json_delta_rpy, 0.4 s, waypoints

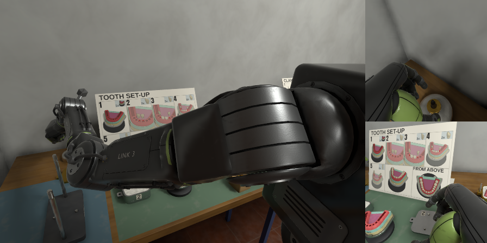R 402 55 135, -9 70 -71, 97 22 10, 44, tips 15 6 125, 15 87 126, 6 44 75, -10 40 66, -22 39 59. L 620 622 97, 44 -12 -89, -28 -96 -1, 32, tips 15 -15 125, 15 -79 125, 6 -44 74, -10 -40 66, -21 -39 59. Base. Camera -128 350 482, 89 -22 -41, -23 -97 4

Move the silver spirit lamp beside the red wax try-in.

{"right": {"position": {"x": 1.0, "y": -0.8, "z": 0.4}, "rotation": {"roll": 0.0, "pitch": -0.3, "yaw": 0.0}, "thumb": {"thumb_x": -0.3, "thumb_y": 0.5, "thumb_z": 0.2}, "index": {"index_x": 0.0, "index_y": 0.1, "index_z": 0.0}, "middle": {"middle_x": 0.0, "middle_y": 0.0, "middle_z": 0.1}, "ring": {"ring_x": 0.3, "ring_y": 0.4, "ring_z": 0.9}, "little": {"little_x": 0.2, "little_y": 0.1, "little_z": 0.0}}, "left": {"position": {"x": 5.6, "y": 0.5, "z": -18.9}, "rotation": {"roll": 0.0, "pitch": -0.5, "yaw": -0.4}, "grip": 0.23, "thumb": {"thumb_x": 0.0, "thumb_y": -8.0, "thumb_z": -1.0}, "index": {"index_x": 1.0, "index_y": 7.0, "index_z": 0.0}, "middle": {"middle_x": 0.0, "middle_y": 0.0, "middle_z": -1.0}, "ring": {"ring_x": 0.0, "ring_y": 0.0, "ring_z": -2.0}, "little": {"little_x": 0.0, "little_y": 0.0, "little_z": -1.0}}, "base": {"forward": 0.0, "left": -0.1, "turn_left": 0.0}}
